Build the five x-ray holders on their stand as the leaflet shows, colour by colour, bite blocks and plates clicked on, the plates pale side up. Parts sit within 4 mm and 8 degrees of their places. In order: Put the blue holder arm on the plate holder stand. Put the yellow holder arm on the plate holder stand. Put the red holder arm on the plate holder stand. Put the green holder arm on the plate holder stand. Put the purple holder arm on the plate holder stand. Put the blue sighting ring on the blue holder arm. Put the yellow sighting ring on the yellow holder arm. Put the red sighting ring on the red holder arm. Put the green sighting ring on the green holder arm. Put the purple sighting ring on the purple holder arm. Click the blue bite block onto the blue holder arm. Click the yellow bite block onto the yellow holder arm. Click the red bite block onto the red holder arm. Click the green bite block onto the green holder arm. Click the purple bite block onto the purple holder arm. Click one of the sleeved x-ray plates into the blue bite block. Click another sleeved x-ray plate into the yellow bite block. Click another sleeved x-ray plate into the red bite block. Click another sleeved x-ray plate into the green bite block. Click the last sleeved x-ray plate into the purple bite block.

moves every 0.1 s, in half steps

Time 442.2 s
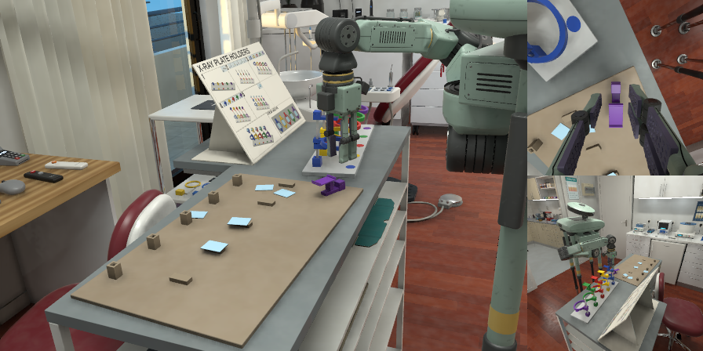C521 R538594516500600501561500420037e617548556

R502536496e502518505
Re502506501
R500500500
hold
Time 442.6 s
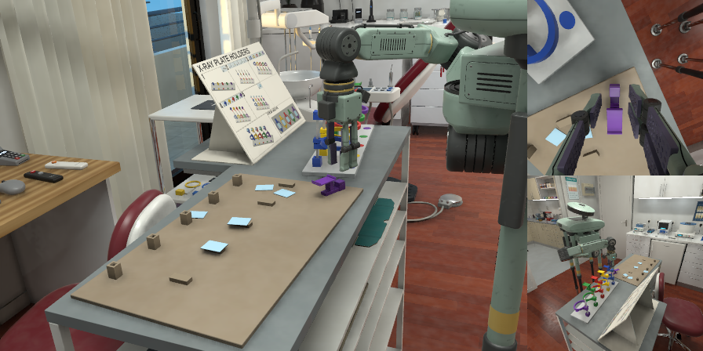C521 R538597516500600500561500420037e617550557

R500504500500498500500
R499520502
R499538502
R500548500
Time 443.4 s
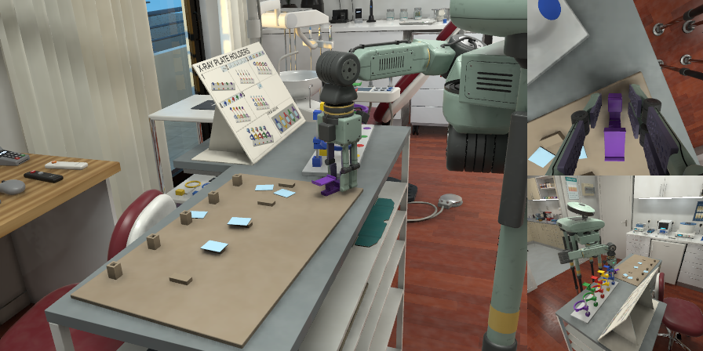C521 R538609516500600500561500421037e617555559

R500504500
hold
R500500500500500500473
hold
hold
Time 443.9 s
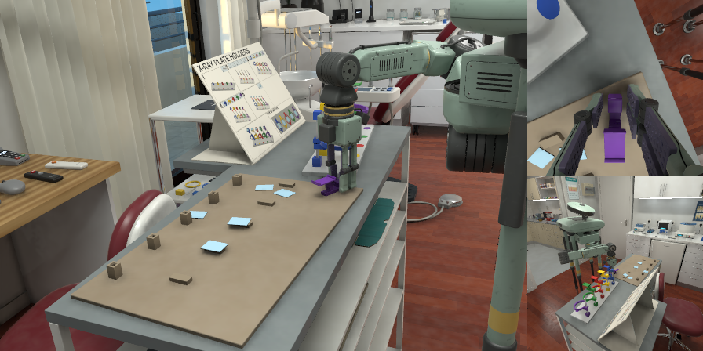C521 R538609516500600500561500421029e617555559

hold
hold
hold
hold
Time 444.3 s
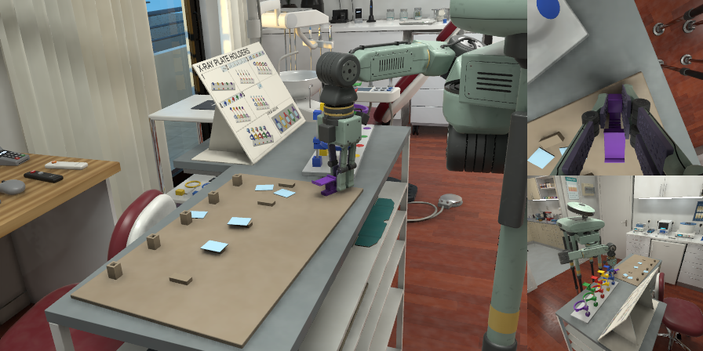C521 R538609516500600500561500421018e617555559

hold
hold
hold
R500472500
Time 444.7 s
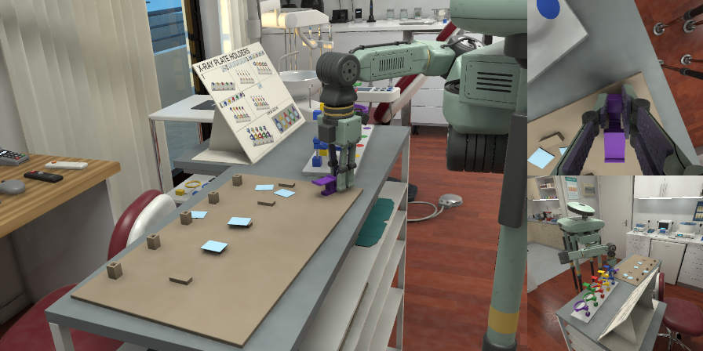C521 R538609516500600500561500421017e617555559

R500440500
R500412500500504500500e501460487
R499398502500510500500e499448482
R500392506500524500500e504438476
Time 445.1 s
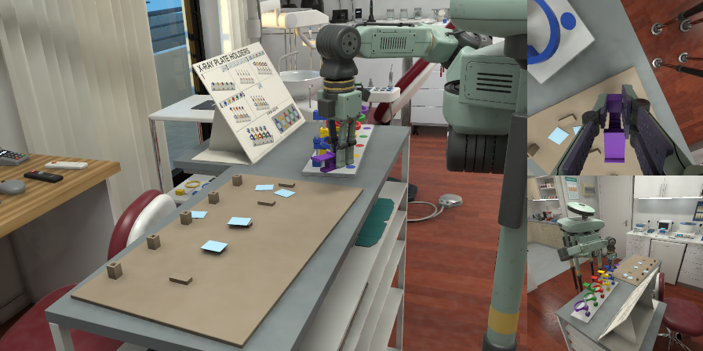C521 R538593516500600500559500419017e617548556

R501392513499542497500e511430468
R503408523499556497500e518434462
R506420533500566500500e522446464
R506438542500568500500e515474480
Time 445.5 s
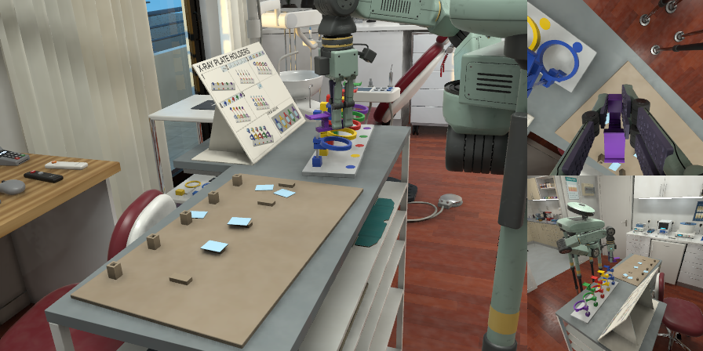C521 R538573520500600500525500403017e620535549

R508452549501568498500e513482484
R507466555501570498500e517480481
R508472558501570498500e515492491
R510480560500570500500e514496493
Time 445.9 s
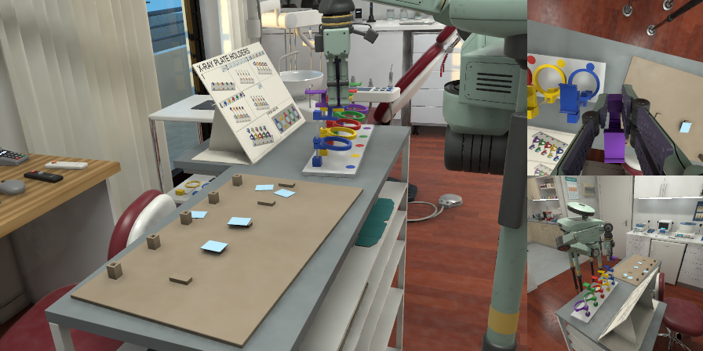C521 R540564531501600499475499403017e623532546

R509490562500566500500e512504496
R509494562501566498500e509506499
R510496565501568498500e504514506
R511500563501568498500e506514507
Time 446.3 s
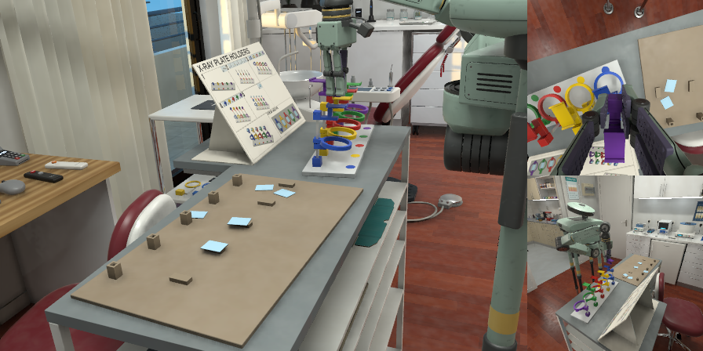C521 R542563544501600498433499426017e625534547

R510502565502568501500
R510500565502568501500e506504500
R509500562501568498500e500508504
R509500562500568500500
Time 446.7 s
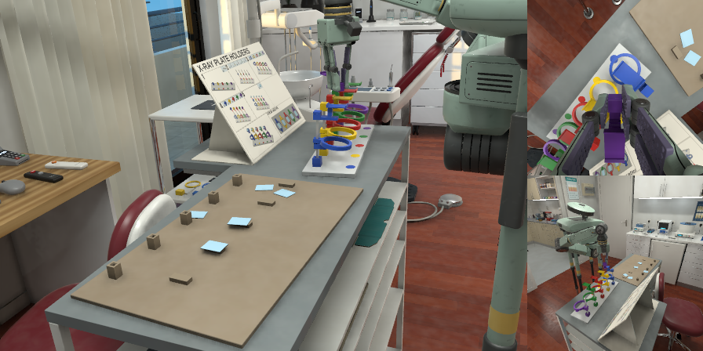C521 R544563558500600497405500468017e626535547

R509500562500566500500
R511498561502566501500e498496499
R509500562501568498500e492508508
R510502565500568500500e491502505
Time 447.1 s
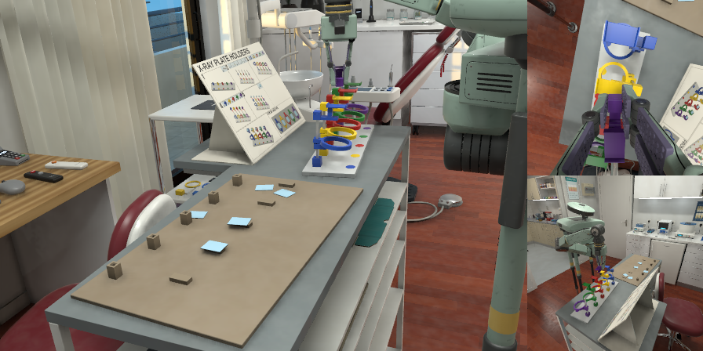C521 R545563571499600497402500517017e626535547

R508502564500568500500e493490497
R511500563502566501500e492484494
R509500562503566499500e489486495
R510500565502568501500e486486498
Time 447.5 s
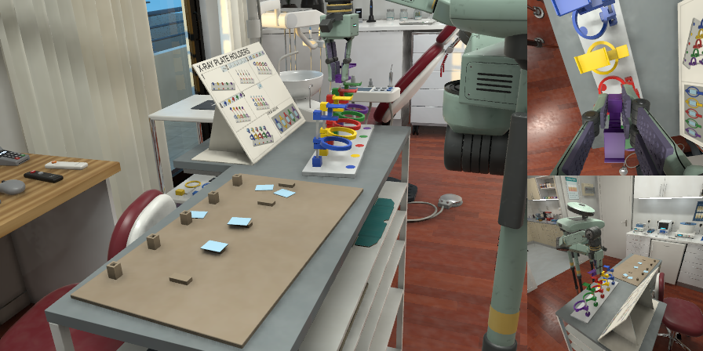C521 R547563583498600497418500557017e623533547

R508500564500568500500e483488499
R511500563502568501500e481504509
R510500565502570501500e476514516
R508502564502566501500
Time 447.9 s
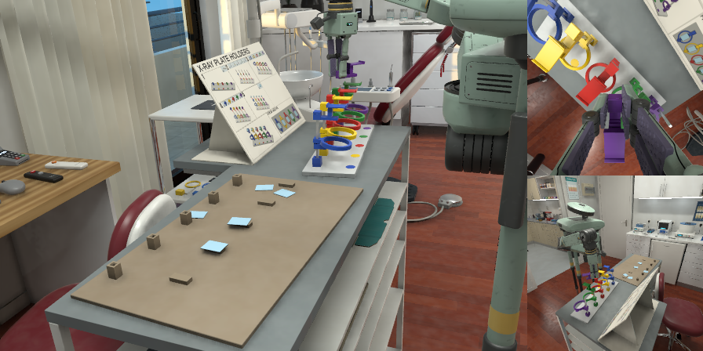C521 R549563598497600498461500592017e619533549

R509502567500568500500
R510500574503566499500
R512502585503564499500
R514510597502556501500
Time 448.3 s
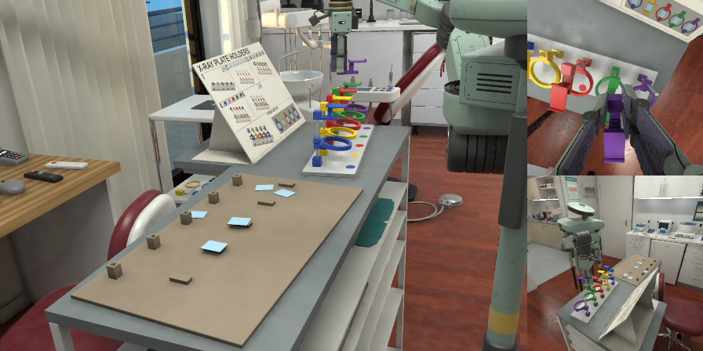C521 R551563614497600500509501600017e610535552

R515520599502544501500
R511532578503524499500
R505538550503510499500
R503526523
